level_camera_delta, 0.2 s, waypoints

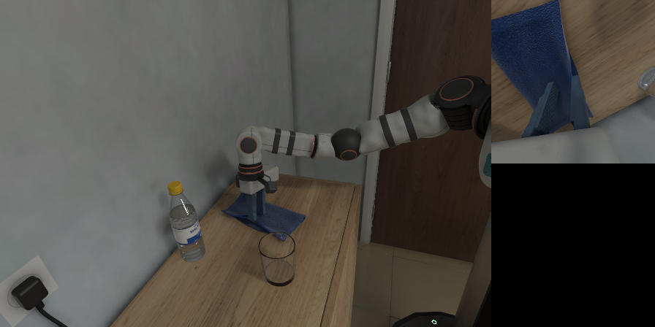R -41 518 651, -5 98 -18, -63 -17 -76, 29. Camera 556, -6 48 88, 99 12 0

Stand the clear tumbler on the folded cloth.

R501470494498503499518
